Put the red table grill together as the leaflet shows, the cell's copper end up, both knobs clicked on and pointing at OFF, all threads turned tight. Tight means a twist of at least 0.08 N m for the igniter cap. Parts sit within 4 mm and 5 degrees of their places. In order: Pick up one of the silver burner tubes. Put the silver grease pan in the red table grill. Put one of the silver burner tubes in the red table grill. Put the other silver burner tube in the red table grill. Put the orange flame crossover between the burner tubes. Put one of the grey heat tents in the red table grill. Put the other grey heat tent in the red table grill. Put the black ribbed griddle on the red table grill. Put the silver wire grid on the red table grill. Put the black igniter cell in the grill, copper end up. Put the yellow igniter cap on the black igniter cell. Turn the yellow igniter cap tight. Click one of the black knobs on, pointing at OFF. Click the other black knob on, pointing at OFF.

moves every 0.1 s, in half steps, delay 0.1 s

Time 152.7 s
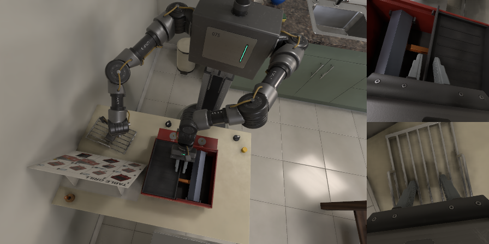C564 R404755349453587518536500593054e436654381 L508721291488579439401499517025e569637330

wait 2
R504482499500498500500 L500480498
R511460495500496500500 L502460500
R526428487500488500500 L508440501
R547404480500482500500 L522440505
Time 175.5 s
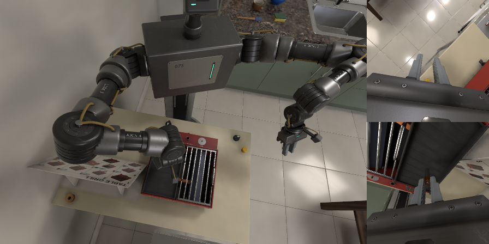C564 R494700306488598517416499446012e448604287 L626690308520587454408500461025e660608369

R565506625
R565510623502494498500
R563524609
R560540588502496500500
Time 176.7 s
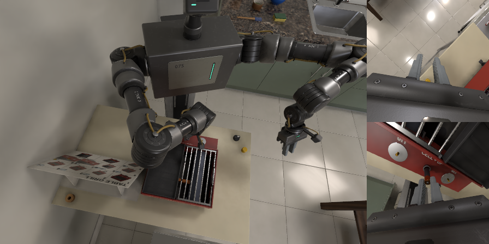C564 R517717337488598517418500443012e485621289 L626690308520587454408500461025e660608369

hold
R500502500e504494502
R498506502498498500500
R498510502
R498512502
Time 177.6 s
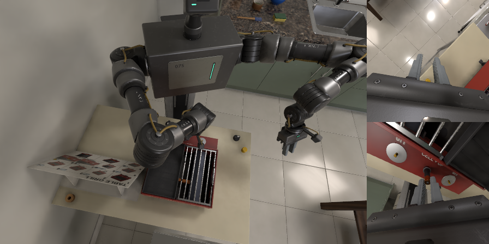C564 R517720337488598516419500442012e486623289 L626690308520587454408500461025e660607369

R500512500
R500512500
R500512500
R500512500
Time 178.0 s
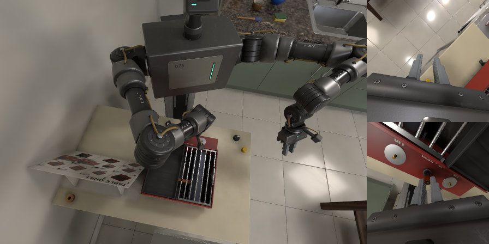C564 R517722337488598516419500442012e487625289 L626690308520587454408500461025e660607369

R500512500
R498512500
R498512500
R500512500
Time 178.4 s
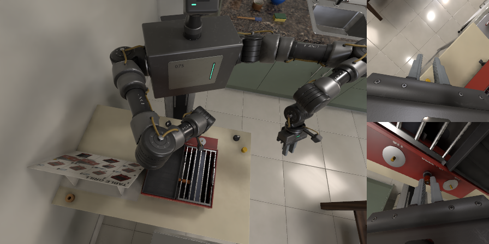C564 R517725337488598516419500442012e487627289 L626690308520587454408500461025e660607369

R500512500
R500512500
R500510502
R500510502
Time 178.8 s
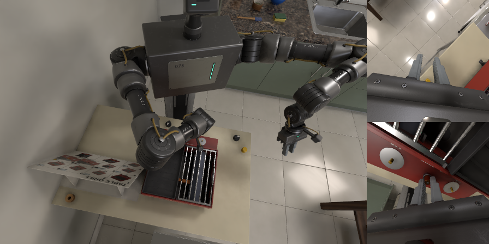C564 R517727337488598516419500442012e487629289 L626690308520587454408500461025e660607369

R500510500
R500506500
hold
R500500500
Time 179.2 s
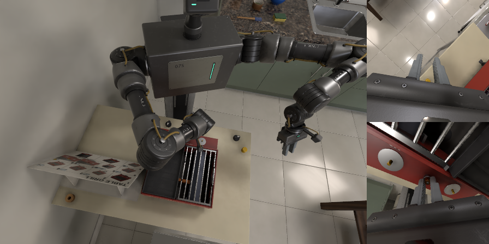C564 R517728337488598516419500442012e487630289 L626690308520587454408500461025e660607369

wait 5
R498500500500500500526
hold
hold
hold
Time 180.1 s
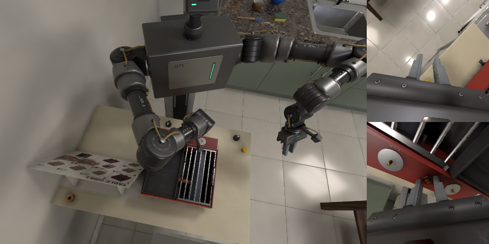C564 R517728337488598516419500442038e487630289 L626690308520587454408500461025e660607369

hold
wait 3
R500480500
R500460500
R495440491498500498500
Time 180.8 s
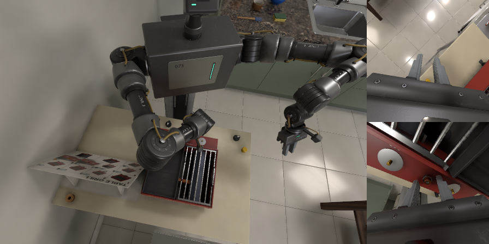C564 R517726337488598516419500442038e487627289 L626690308520587454408500461025e660607369

R487434476495502495500 L498502502500498500503
R474436448489504493500 L491516509504494502500
R461444423483504488500 L482538516509488505507
R448452397478506485500 L471564527517478508500
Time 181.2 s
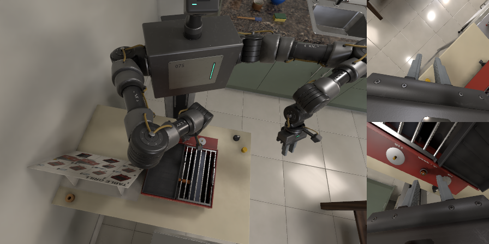C564 R514714331492599511418500443038e476615287 L626692309520587456409500458034e659608366

R442460384476506483500e376450489 L459586535523470513509
R439464378474506483500 L448604546528464518500
R439466378472506482500 L443616553530460522508
R440468380472508482500 L441622555529458524500e475570440
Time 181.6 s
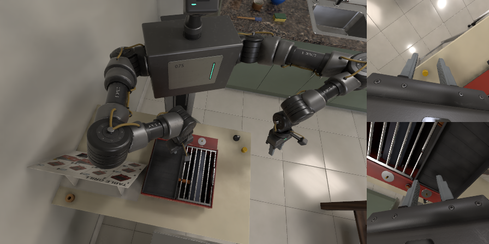C564 R503706308504600495416500447038e450607286 L617710316519595475420500440050e653616351

R440468380472508484500 L443620555527458526500e483576458
R442468380472508484500 L446604546521462525500
R444468384472506484500 L455586541515468522500
R448470397473506487500 L466562528510478517500
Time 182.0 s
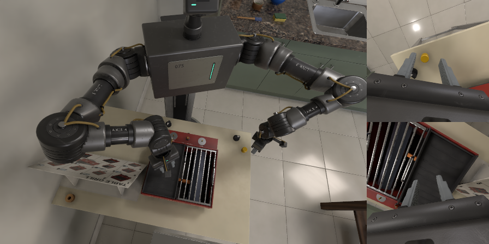C564 R491700284514596476413500451038e425608290 L606732326507600495439500421051e650631345

R456474416477506489500e418506526 L477540519507486511500
R469480440485504492500 L489520509503492506500
R481486459491504495500
R491492479494502497500
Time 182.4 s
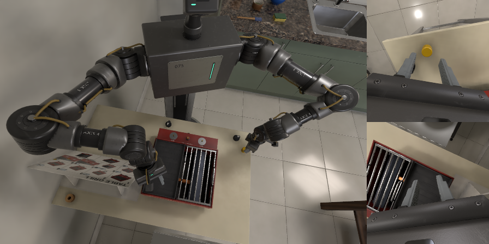C564 R483695269520591463411500454038e412609294 L602740330500600500447500415051e651636345

hold
hold
hold
hold
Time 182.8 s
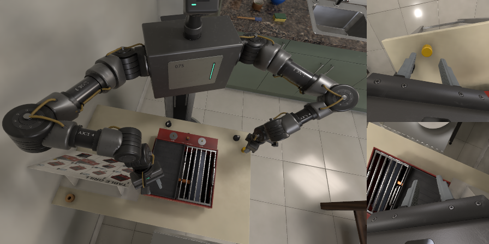C564 R482694267520590461411500454038e411610294 L602740330500600499447500415051e651636345

L500518502
L500536504e500536502
L500552504e501556506
L500554502
L500550502
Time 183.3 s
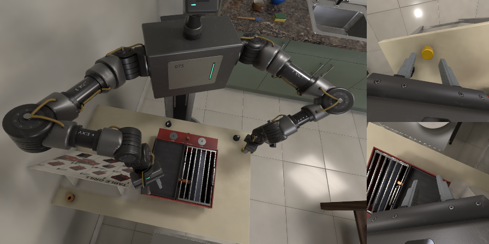C564 R482694267520590461411500454038e412610294 L602747330500600500447500415051e651645346

L500538502
L500520500500500500500
L500506500
hold
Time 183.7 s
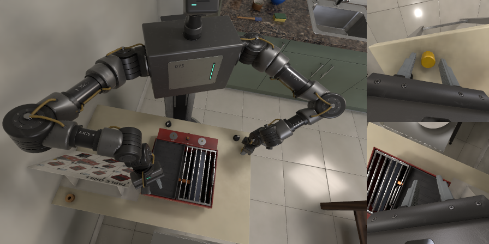C564 R482694267520590461411500454038e412610294 L602753330500600500447500415051e650649346

L500500500500500500460
L500500500500500500460
L500500500500500500460
L500500500500500500460
L500500502500500500470
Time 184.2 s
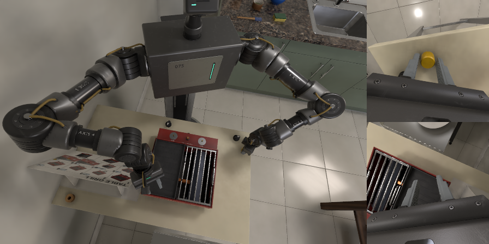C564 R482694267520590461411500454038e412610294 L602754330500600500447500415029e650649346

hold
hold
hold
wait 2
L496478500
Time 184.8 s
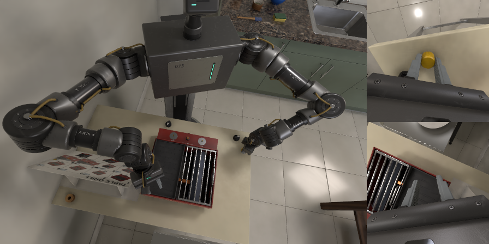C564 R482694267520590461411500454038e412610294 L602754331500600500447500415028e650649346

L488456501
L466438502500502500500
L441432503500504500500
L415422504500504500500
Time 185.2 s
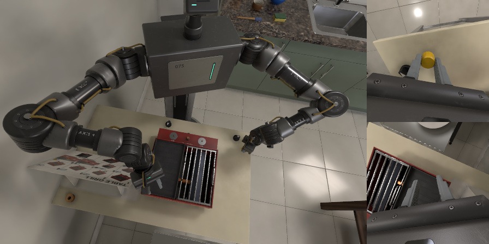C564 R482694267520590461411500454038e412610294 L598745331500600499446499416028e648643342

L395418505502504500500e416440415
L382418508502506500500
L374422509502506500500
L372432510500506498500
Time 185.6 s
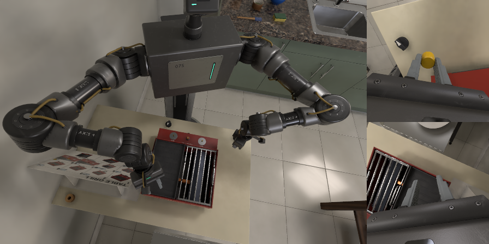C564 R482694267520590461411500454038e412610294 L578729332500600500443500418028e628631326

L366442510500506500500
L362456511500506500500e346456443
L358468511502506500500e342466458
L356482510502506500500e344482471
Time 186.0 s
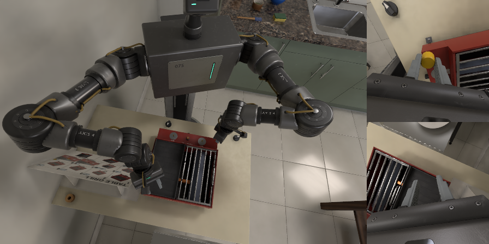C564 R482694267520590461411500454038e412610294 L551718334500600499440500420028e597622314

L358496511500506502500e351500484
L372510508500506502500
L396520507
L433526506500504502500
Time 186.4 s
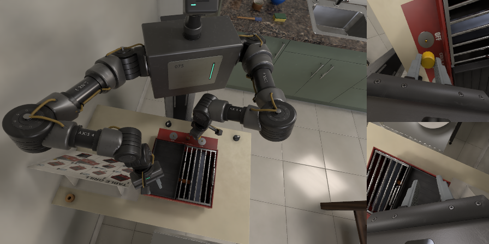C564 R482694267520590461411500454038e412610294 L524718336501600500437501422028e571624312

L461528503
L486518500
hold
hold
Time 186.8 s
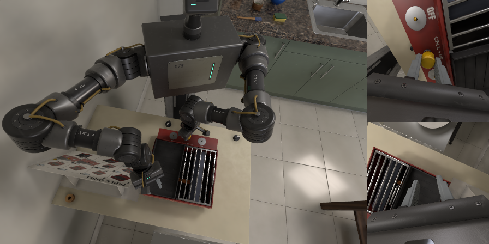C564 R482694267520590461411500454038e412610294 L517722337500600500436500423028e566627312

L502500500
hold
L502502500
L504506500
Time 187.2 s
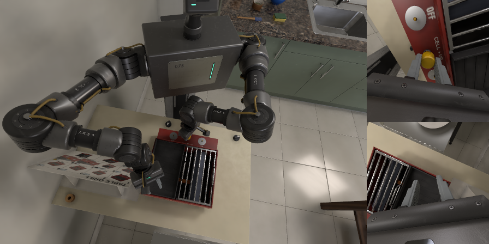C564 R482694267520590461411500454038e412610294 L517723337500600500436500423028e566628312

L504510500500498498500
L504512502
L502512502
L500512500
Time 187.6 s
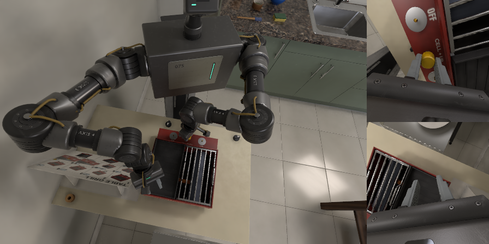C564 R482694267520590461411500454038e412610294 L518725337501600500437500423028e566629312

L500514500
L500514500
L500512500
L500500500
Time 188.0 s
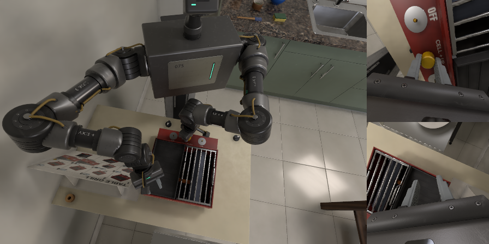C564 R482694267520590461411500454038e412610294 L518727337501600500437500423029e566631312

hold
hold
hold
hold
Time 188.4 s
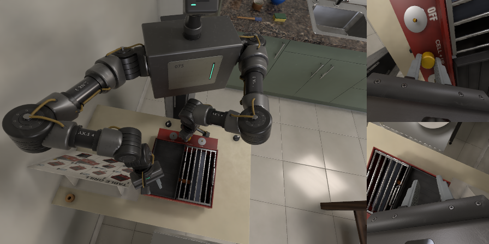C564 R482694267520590461411500454038e412610294 L518727337501600500437500423028e566631312

hold
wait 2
L500502502500502502500
L500504502
L500504502
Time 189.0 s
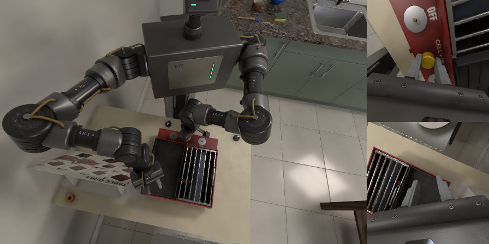C564 R482694267520590461411500454038e412610294 L518727337500600500436500423028e566631312

L500504500
L500504500
L500504502
L500500500
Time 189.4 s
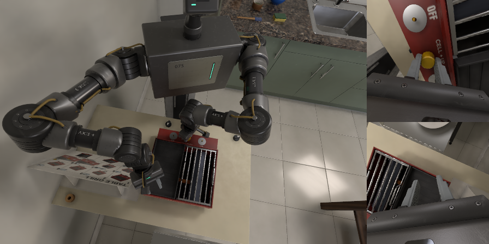C564 R482694267520590461411500454038e412610294 L518727337500600500436500423028e566632312

hold
hold
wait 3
L502500500500546500506
L500500500500592500500
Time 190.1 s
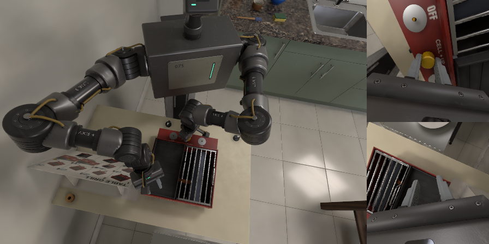C564 R482694267520590461411500454038e412610294 L518727337500600500429500429029e566632312

L500500502500618500500
L500500502500622500500
L500500502500622500500e490482503
L500500502500622500500
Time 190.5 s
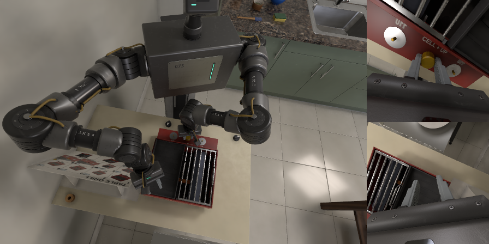C564 R482694267520590461411500454038e412610294 L518728337500600500400500503029e565629312

L500500502500622500500
L500500502500624500500
L501500504500622500500
L501500504500622500500e504510499
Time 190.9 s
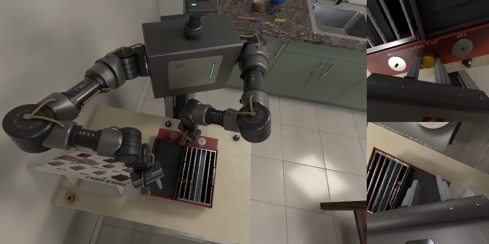C564 R482694267520590461411500454038e412610294 L518728337500600500435500576029e563627312

L501500504500624500500
L501500504500622500500
L501500504500622500500
L501500504500622500500
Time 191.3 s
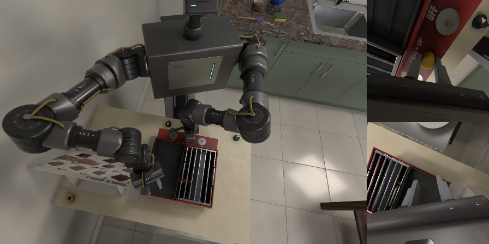C564 R482694267520590461411500454038e412610294 L518728337500600500512500599029e563627312

L501500504500624500500e504508499
L503500504500622500500
L504500502502624500500
L504500502502622500500
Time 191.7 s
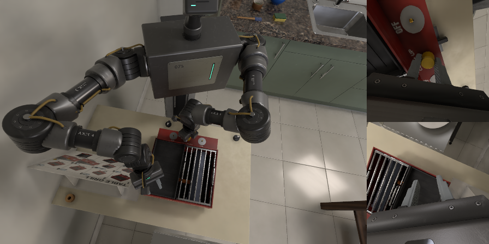C564 R482695267520590461411500454038e412610294 L518728337500600500582500557029e564627312

L504500502500622500500
L504500502500614500500
L504500502500578500500
hold
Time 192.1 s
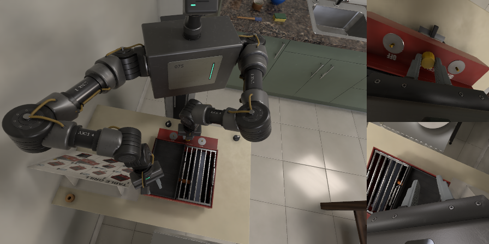C564 R482694267520590461411500454038e412610294 L518728337500600500599500488029e563625313

hold
hold
L502500502500500500500
hold
hold
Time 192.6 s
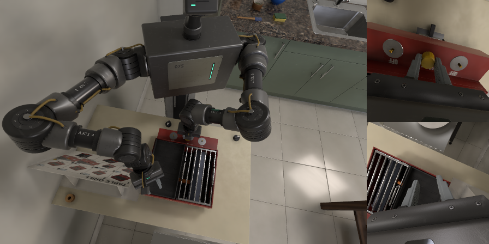C564 R482694267520590461411500454038e412610294 L518728337500600500599500484029e563625313

hold
L500500500500500500500
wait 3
L500500500500500500514
hold
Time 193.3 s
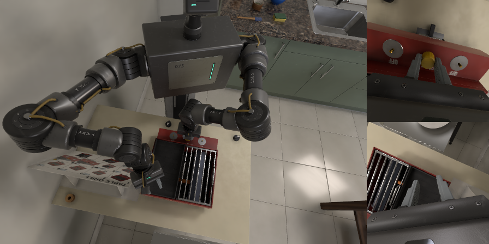C564 R482694267520590461411500454038e412610294 L518728337500600500599500484029e563625313

hold
hold
hold
L502500502500470500500
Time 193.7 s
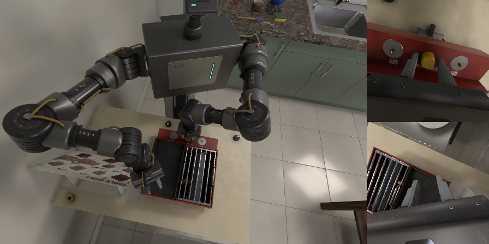C564 R482694267520590461411500454038e412610294 L518728337500600500599500484043e563625313

L504498502502428500500
L504498502502398500500
L502500502500386500500
L500500502500386500500
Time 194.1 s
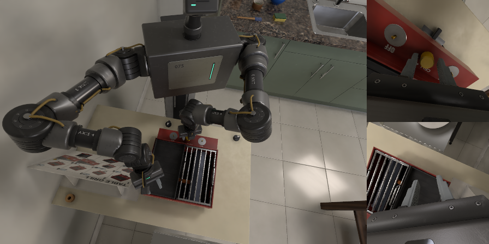C564 R482694267520590461411500454038e412610294 L518728337500600501591500542043e564628312

L500500500500386500500
L500500500500384500500e502510500
L500500500500384498500
L498500502500384498500
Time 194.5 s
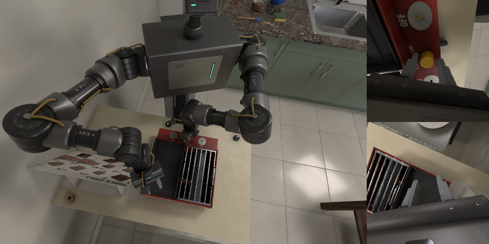C564 R482694267520590461411500454038e412610294 L518728337500600501534500594043e565630312

L498500500500386500500
L500500500500386500500
L500500500500386500500
L500500500500384498500
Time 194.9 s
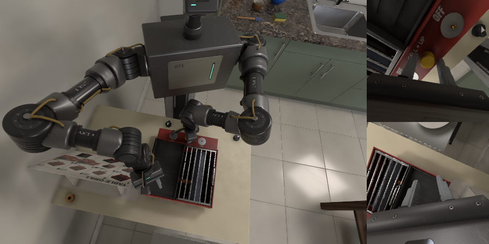C564 R482694267520590461411500454038e412610294 L518728337500600501458499591043e567633312

L500500500500384498500e502508498
L500500500500384500500
Re500502500 L500500500500384500500e498494500
L500500500500386500500e492484503
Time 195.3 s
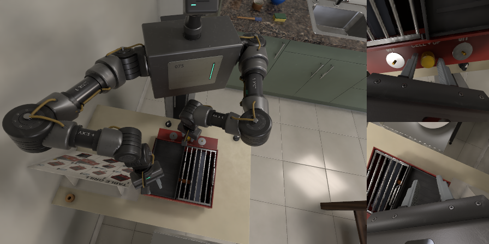C564 R482694267520590461411500454038e412610294 L518728337499600501406499533043e567635312

L500498500500386498500
L500498500500384498500
L500500500500386500500
Re500500502 L502500498500386500500e504510499
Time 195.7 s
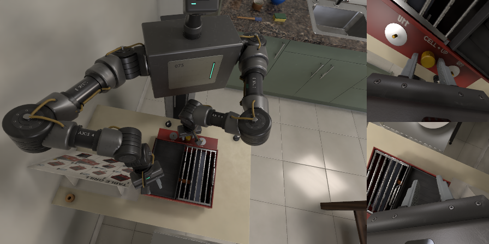C564 R482694267520590461411500454038e412610294 L518728337500600500409500458043e567635312

Re500500502 L502500500500386500483e498492500
L502500500500412500500e490474503
L500500502500454500500
hold
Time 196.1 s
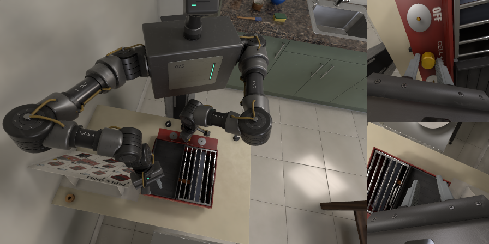C564 R482694267520590461411500454038e412610294 L518728337500600500448500414029e566632312

L500500502
hold
L500500502500502500496
hold
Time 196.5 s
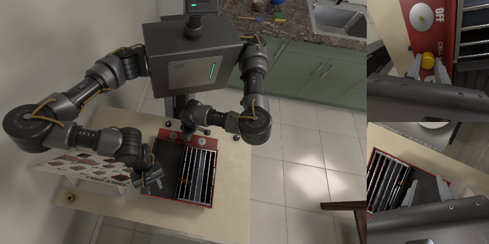C564 R482694267520590461411500454038e412610294 L518728337500600500449500414029e566632312

hold
L500500502500546500500
L500500502500592500500
L500500502500620500500
L500500504500624500500
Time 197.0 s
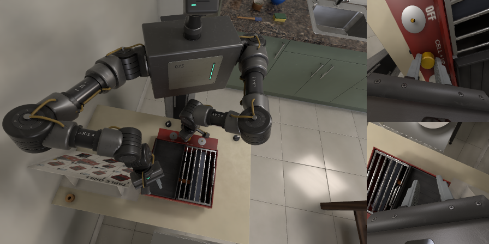C564 R482694267520590461411500454038e412610294 L518728337500600500420500440029e566631312

L500500504500624500500e490482503
L500500504500624500500
L500500504500622500500
L501500504500624500500
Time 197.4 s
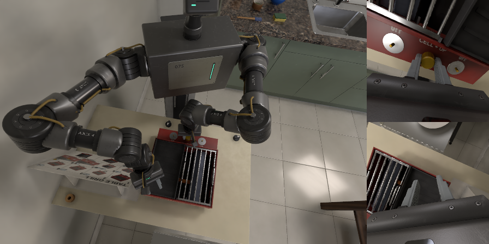C564 R482694267520590461411500454038e412610294 L517728337500600500402500519029e564628312

L501500504500624500500e500500500
L501500504500624500500e504510499
L501500504500624500500
L501500504500622500500
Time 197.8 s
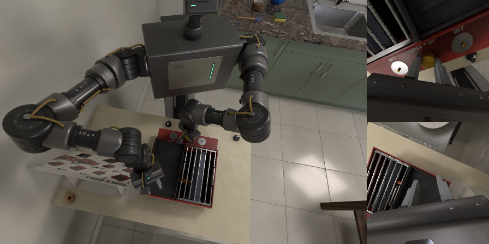C564 R482694267520590461411500454038e412610294 L517728337500600500448500586029e564628312

L503500504500624500500
L503500504502622500500
L503500504502622500500e506508499
L503500504500624500500
